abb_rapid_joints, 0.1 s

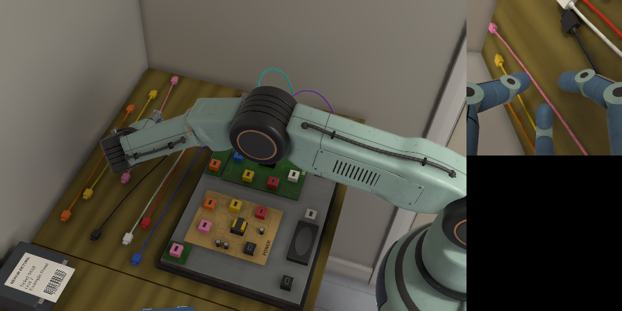R joints 0 70 52 -62 62 -57, 679 -202 871, 10 -78 -62, 1 62 -78, 31, tips 0 -23 147, 21 12 146, -21 12 146. Torso joints 306. Base. Camera 198 639 1907, 21 -61 -76, -95 -33 0
MoveAbsJ [0.5,70.2,52.3,-61.6,62.3,-56.6], vmax, fine, tool0;
g_MoveTo 31.4;
Set_thumb [0.0,-23.4,146.9];
Set_index [20.6,12.0,146.1];
Set_middle [-20.6,12.0,146.5];
Set_torso [305.9];
Set_base [0.0,0.0,0.0];

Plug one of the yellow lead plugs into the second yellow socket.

MoveAbsJ [0.3,69.9,52.8,-61.8,62.4,-56.2], vmax, fine, tool0;
g_MoveTo 31.6;
Set_thumb [0.0,-23.2,146.5];
Set_index [21.1,12.5,146.5];
Set_middle [-20.7,11.6,146.7];
Set_base [9.2,-18.0,0.0];
